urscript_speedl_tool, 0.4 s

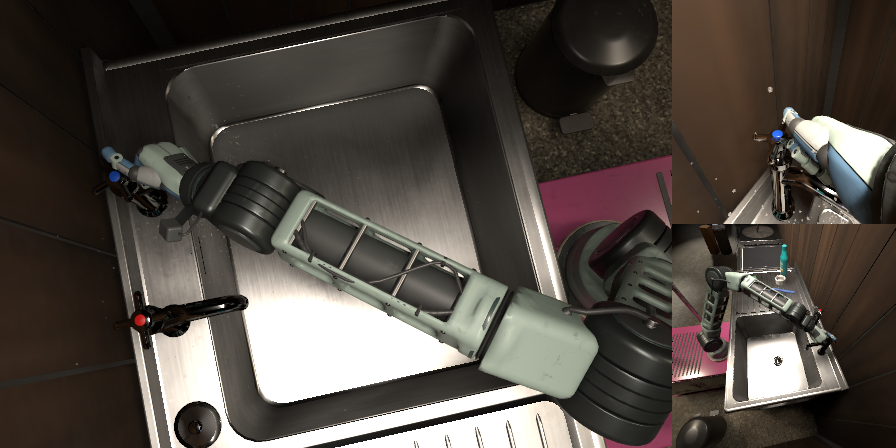R -257 906 169, -63 73 -26, -43 -5 90, 0, tips 45 84 65, 19 38 45, 5 37 43, -11 35 39, -25 37 41. Camera 1959, 0 99 14, 100 0 0

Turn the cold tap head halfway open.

speedl(in_tool([-0.002, 0.007, 0.001, 0.08, -0.01, -0.11]), a=5)
rq_move(255)
set_thumb([0.000, 0.000, 0.000])
set_index([0.000, 0.000, 0.000])
set_middle([0.000, 0.000, 0.000])
set_ring([0.000, 0.000, 0.000])
set_little([0.000, -0.001, -0.003])
